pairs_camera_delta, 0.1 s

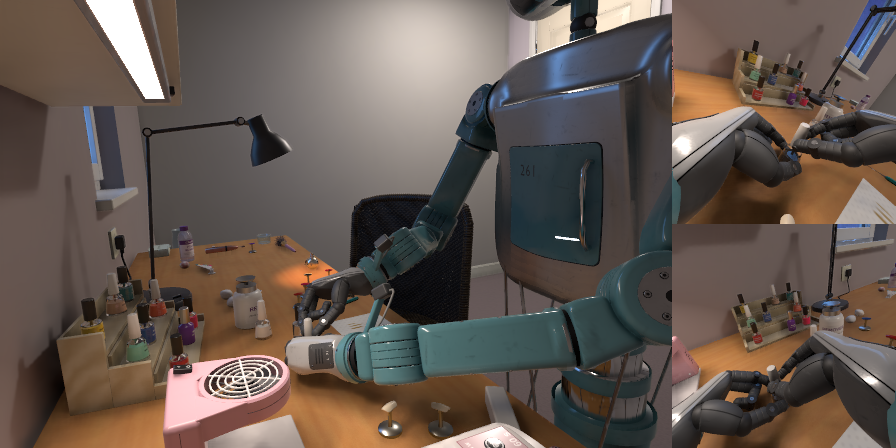R -41 180 679, -36 74 -56, -87 -5 49, 2, tips 19 34 124, 16 58 123, 7 45 63. L -41 214 672, -6 32 95, 99 -7 9, 11, tips 17 -29 124, 16 -65 125, 7 -44 63. Camera 339, -5 -98 -17

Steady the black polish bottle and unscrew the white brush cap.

R: position x=-1 y=-1 z=-2 rotation rx=-1.0 ry=-9.5 rz=-1.8 grip=-2 thumb thumb_x=+2 thumb_y=+39 thumb_z=-22 index index_x=+7 index_y=-34 index_z=-21 middle middle_x=+0 middle_y=+0 middle_z=+0 | L: position x=+2 y=+2 z=+2 rotation rx=-0.1 ry=+0.4 rz=+0.0 grip=-11 thumb thumb_x=+2 thumb_y=-39 thumb_z=-19 index index_x=+7 index_y=+37 index_z=-19 middle middle_x=+0 middle_y=+0 middle_z=+0
